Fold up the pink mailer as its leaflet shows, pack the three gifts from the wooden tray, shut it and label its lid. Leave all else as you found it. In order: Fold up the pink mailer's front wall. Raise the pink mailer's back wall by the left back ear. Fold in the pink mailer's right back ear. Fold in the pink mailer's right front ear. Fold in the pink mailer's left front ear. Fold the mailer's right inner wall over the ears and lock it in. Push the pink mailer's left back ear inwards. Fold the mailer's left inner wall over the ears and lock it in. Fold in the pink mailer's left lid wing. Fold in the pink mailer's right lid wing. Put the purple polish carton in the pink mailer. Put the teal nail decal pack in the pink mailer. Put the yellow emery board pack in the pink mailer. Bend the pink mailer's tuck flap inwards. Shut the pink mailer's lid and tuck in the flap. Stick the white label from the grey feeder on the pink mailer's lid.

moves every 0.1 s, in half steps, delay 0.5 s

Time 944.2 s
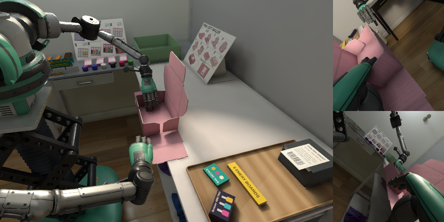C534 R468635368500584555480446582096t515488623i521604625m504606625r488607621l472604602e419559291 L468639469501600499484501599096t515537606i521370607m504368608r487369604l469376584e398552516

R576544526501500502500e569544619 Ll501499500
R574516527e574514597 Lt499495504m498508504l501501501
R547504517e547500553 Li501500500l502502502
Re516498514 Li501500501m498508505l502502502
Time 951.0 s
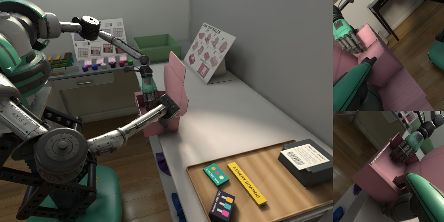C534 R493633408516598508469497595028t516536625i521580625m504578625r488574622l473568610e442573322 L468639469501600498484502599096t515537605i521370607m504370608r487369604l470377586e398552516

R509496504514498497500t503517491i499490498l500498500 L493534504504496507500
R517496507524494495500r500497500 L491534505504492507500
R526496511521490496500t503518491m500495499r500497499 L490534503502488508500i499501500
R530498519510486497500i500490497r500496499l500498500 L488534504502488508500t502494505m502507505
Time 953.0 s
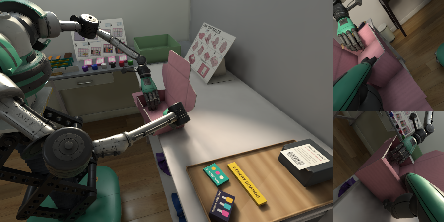C534 R501633410524593526458486590005t516548622i521567624m504567624r487568621l473570609e442576326 L468639469501600498470502595096t514537605i521370607m504370608r487369604l469373581e396550519

Lt506493505l501501501
Rt500511495 L490534503l501501501
Rt500511496l501498500 Li499500500
Rt500509497i500496499 Lt506494505
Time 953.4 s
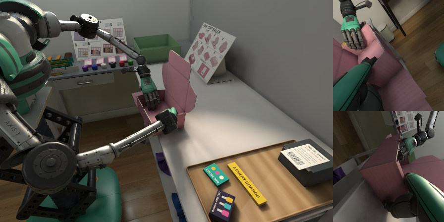C534 R501633410542585533459485590005t516547622i521566624m504567624r487569622l472571609e435579318 L468639469501600498470502595096t514537605i522370607m504369608r487369604l469373581e396550518

R503520496504500494500t500507498i500498500m500496499r501497499l501499500
R503526496504500491500t500505498i500499500 Li500501500
R502532495504498491500m500497499r500497499
R502538495503498492500t501507497m500498500r500498500l499500500
Rt500507497 Lt506494504
R501538493501498493500 Li500499500m503508504l501500500
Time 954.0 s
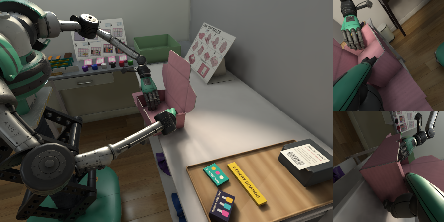C534 R501633410543584533460485590005t516547623i521567624m504568624r487569622l473571609e434580318 L468639469501600498470502595096t514537605i521370607m504369608r487369604l469375583e396550518

Rt500506498
L492534502501500506500t507495504
Ri500499500m500498500 Ll501501501
Rt500505498 Lm503508504
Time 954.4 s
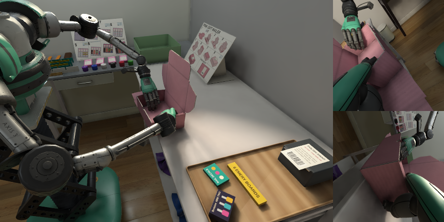C534 R501633410545582535460484590006t516546623i521567625m504568625r488569622l473572609e433581318 L468639469501600498470502595096t514537605i521371607m504369608r487369604l469375583e396550518

R500540496m500499499 Lt506496503l501501501
R500540496502498490500t500504498 L490534503l501501501
R500542496t500503499i500500499 Ll502501501
R500544496501496488500m500499500 Ll502501502
Lm503508504l502501502
Ri500500501 Ll502502502
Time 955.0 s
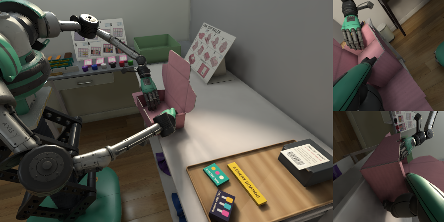C534 R501633410545582535460484590007t516546623i521567625m504568625r488569622l473572609e433581318 L468639469501600499470502596096t515536606i521370607m504369608r487369604l470376584e396550518

Lt507497502
L492534502
Rt499503499 Ll502500500
R499544494t500506497i500498499 Lt506497502
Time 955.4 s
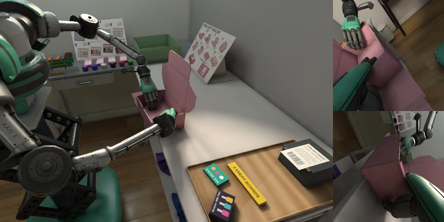C534 R501633410546582536460483590008t516546623i521568624m504568625r488569622l473572609e433581318 L468639469501600498470502596096t515536606i521370607m504369608r487369604l470377585e396550518

R499538494t501515493i500493498m500496498r500496499 L492528502i501500500m501507504
R499532494t502524488i500488497m500493498r500495499l500498500e489506492 L492522502l501499499
R499526494t503525487i499488497m500492498 L493518504l499497496
R499522494 L495508503m501506504l499497496
R500520496r500495498 L495480503t504498501m500506504l499497497
Rm500493497 L495450503
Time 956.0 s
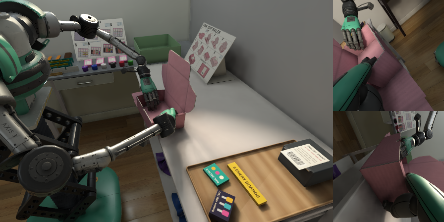C534 R501633410545582536460483590008t516546623i521568625m504568625r488569622l473572609e433581318 L468639469501600498471502596096t515537605i521370607m505371608r487369604l471379588e396550518

Rt502523488i500490497 L501424502t498501500i499500500m500502501e488458515
R498522496 L503418501t497502499m499495497e488456513
L503418501t497502499e486460512
L504424503m499495497e485466510
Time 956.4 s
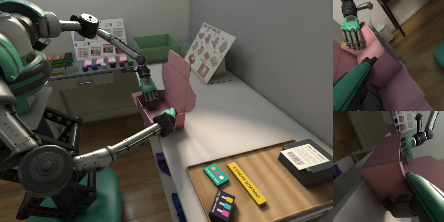C534 R501633410546582535459484590004t516547622i521566624m504567625r488569622l473572609e433580317 L467639469500600499471501596096t517535606i522370607m505371609r487369604l470377585e396550519

L503454501
L503482501
Lt499501500
hold
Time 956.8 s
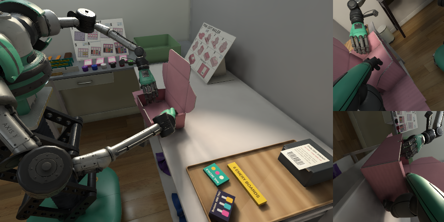C534 R501633410546581536459484590004t516547623i521566624m504567625r488568621l473571609e433580316 L466624469499600499470501595096t517535607i521370607m505373610r487369604l469375583e392541522

Rt502522488i500491497m500495498r500497499l500499500
hold
hold
L499504498
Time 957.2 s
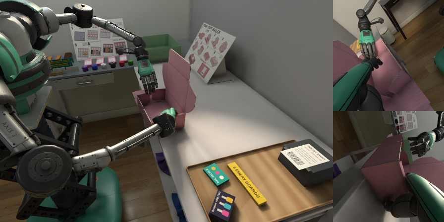C534 R501633410547581536459484590004t516547623i521566624m504567625r488568621l473571609e433580316 L467616469499600499470501595096t516536606i521370607m504370608r487369604l469375583e391538523

Rt502523487i499490497m500494498l500498500
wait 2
L497498513501486502500
L495496525503470501500
L494494532504460503500
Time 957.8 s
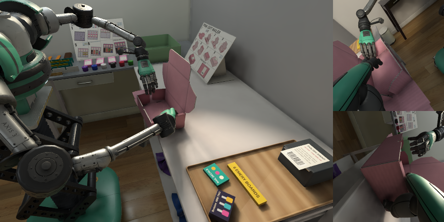C534 R501633410546581536459484590004t517547622i521566624m504567625r488568621l473571609e433580316 L466616469499600499470501595096t515537607i521370607m504370608r487369604l469375583e391539523

L493494530504460503500
L497494529504460503500e469478514
L497496526505462502500e476474510
L499496525505462502500
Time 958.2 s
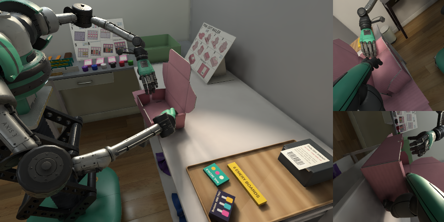C534 R501633410546581536459484590004t516547622i521566624m504567625r488568621l473570609e433580316 L466615472498600500461500592096t515537607i521370607m504370608r487369604l469375583e388538525

L500496522503460501500
L506508512503460501500
L513518503501464502500e504504498
L513516495501476502500e508510498
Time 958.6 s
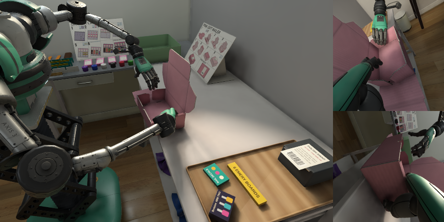C534 R501633410546581536459484590004t516547622i520566624m504567625r488568621l473570610e433580316 L464614478497600502437497578096t515537607i521370607m504370608r487369604l469375583e382534527

hold
hold
hold
hold
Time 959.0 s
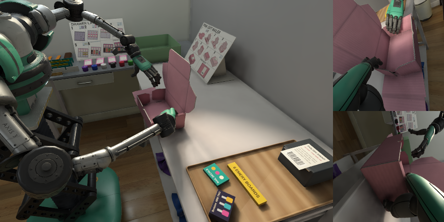C534 R501633410546581536459484590004t516547622i520566624m504567625r488568621l473570610e433580316 L465615480496600503419495559096t515537607i521370607m504370608r487369604l469375583e380531528

R499518498 L503512501
R499514498 L503520501
R499510498 L503526501
R499508498 L500524500
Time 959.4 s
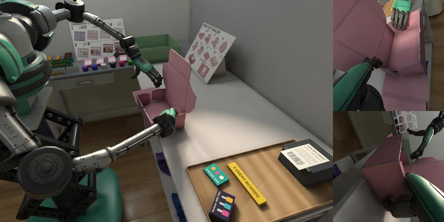C534 R501633410546581536459484590004t516547622i520566624m504567625r488568621l473570610e433580316 L466616480495600503416495555096t515537607i521370607m504370608r487369604l469375583e380532528

R499506498t503524487i500489497 L495524498
L491522496
L489522496
L490522498m500505503
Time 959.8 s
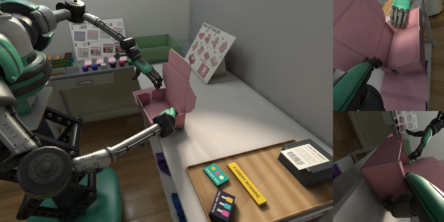C534 R501633410547581535459485590005t516547622i520566624m504567625r488568621l473570610e433580316 L466619481495600503416495555096t515537607i521370607m504369608r487369604l469375583e381533528

L490520498m500506505
L490520498m500508506
Rt500524487i499491497 Lm500509507
R498508501 Li500501500m499510507
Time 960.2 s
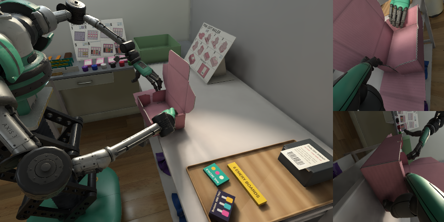C534 R501633410547581535459486590005t517547623i521565624m504567625r488568621l473570610e433580316 L465621480497600502416497555096t515537607i521370607m504365605r487369604l469375583e381534528

R498514501 Lm499512508
R498524501 Lm499512508
R498532501 Lm499513508
R498538501 Lm499513508
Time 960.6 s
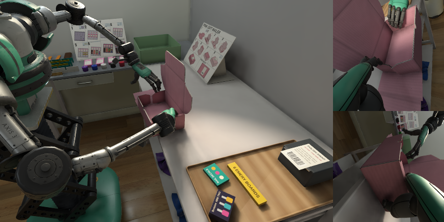C534 R501633409547581534459486590005t518546623i521565624m504566625r488568621l473570610e433580316 L464623479499600501416498555096t515537607i521370607m505364604r487369604l469375583e380535528

R500540500 Lm500513508
Lm501514508
L499518503
Lm502515508
